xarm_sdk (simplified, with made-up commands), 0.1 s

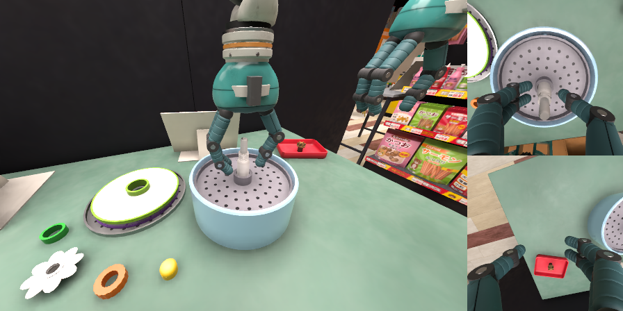R 418 -331 195, 0 0 -100, 0 100 0, 62, tips 0 -40 146, 12 39 147, -12 39 147. L 416 -77 109, 0 -1 -100, 0 -100 1, 41, tips 0 29 145, 12 -28 146, -12 -30 147. Base. Head -11 30. Camera 196 -17 251, 85 -16 -50, -19 -98 0
right.set_servo_cartesian([417.5, -330.8, 195.1, 180.0, 0.3, -179.9])
right.set_gripper_position(418)
right.move_thumb(0.0, -40.2, 145.5)
right.move_index(11.5, 38.8, 146.5)
right.move_middle(-11.5, 39.0, 146.9)
left.set_servo_cartesian([416.0, -77.0, 108.7, 179.4, 0.1, 0.1])
left.set_gripper_position(276)
left.move_thumb(0.0, 29.3, 145.5)
left.move_index(11.5, -27.9, 146.5)
left.move_middle(-11.5, -29.7, 146.6)
base.move(0.0, 0.0, 0.0)
head.move(-10.7, 30.1)

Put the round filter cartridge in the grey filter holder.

right.set_servo_cartesian([417.5, -330.9, 195.1, 180.0, 0.3, -179.9])
right.set_gripper_position(424)
right.move_thumb(0.0, -40.4, 145.5)
right.move_index(11.5, 39.1, 146.6)
right.move_middle(-11.5, 39.8, 146.9)
left.set_servo_cartesian([416.0, -76.9, 142.7, 179.4, 0.2, 0.1])
left.set_gripper_position(277)
left.move_thumb(0.0, 28.6, 145.4)
left.move_index(11.5, -29.0, 146.5)
left.move_middle(-11.5, -29.4, 146.7)
base.move(0.0, -0.2, 0.0)
head.move(-10.5, 30.0)
